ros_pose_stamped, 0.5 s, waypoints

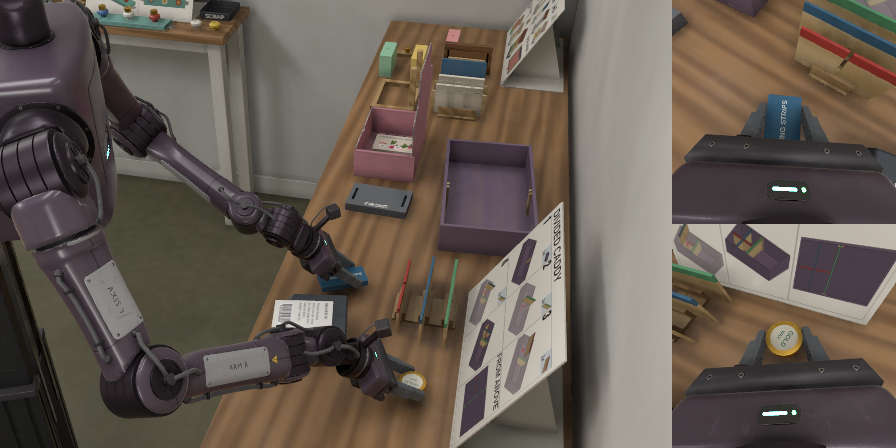R 605 -180 899, 79 1 -61, 2 -100 0, 50. L 565 136 903, 69 3 -72, 4 -100 0, 49. Base. Camera 271 -1106 1984, 16 78 -60, 98 -20 0
right_pose: {position: {x: 0.6055, y: -0.1797, z: 0.8995}, orientation: {x: -0.898, y: -0.008, z: -0.439, w: 0.005}}
right_gripper: {position: 0.0504}
left_pose: {position: {x: 0.5653, y: 0.1358, z: 0.9026}, orientation: {x: -0.927, y: -0.021, z: -0.375, w: 0.007}}
left_gripper: {position: 0.0485}
base: {forward: 0.0000, left: 0.0000, turn_left: 0.000}

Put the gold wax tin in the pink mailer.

right_pose: {position: {x: 0.4758, y: -0.1539, z: 1.0313}, orientation: {x: -0.887, y: -0.055, z: -0.458, w: 0.027}}
right_gripper: {position: 0.0448}
left_pose: {position: {x: 0.4654, y: 0.1435, z: 1.0405}, orientation: {x: -0.885, y: 0.061, z: -0.460, w: -0.033}}
left_gripper: {position: 0.0432}
base: {forward: 0.0000, left: -0.0002, turn_left: 0.000}
